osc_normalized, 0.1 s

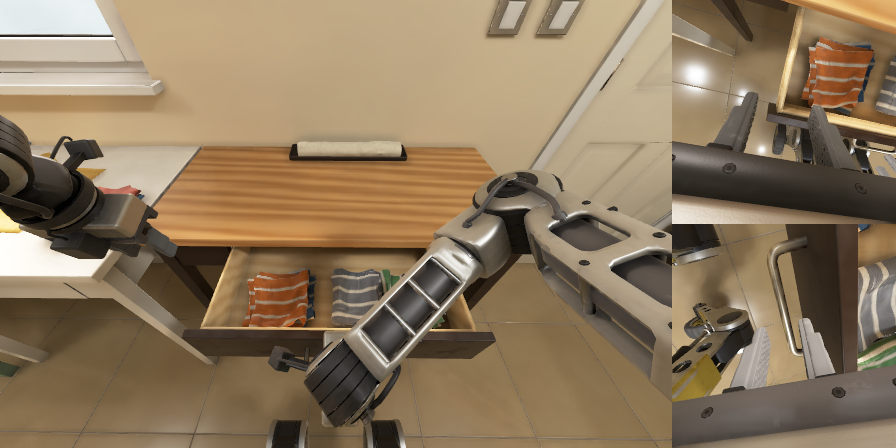R 229 -6 764, 25 0 -97, 97 0 25, 29. L 355 296 962, 29 0 -96, 0 -100 1, 50. Base. Head 0 46. Camera 121 0 1259, 70 0 -72, 0 -100 0

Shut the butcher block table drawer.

[0.009, -0.001, -0.009, 0.000, 0.000, 0.000, 0.47, 0.000, 0.000, 0.000, 0.000, 0.000, 0.000, 0.09, 0.000, 0.000, 0.000, 0.000, 0.000]
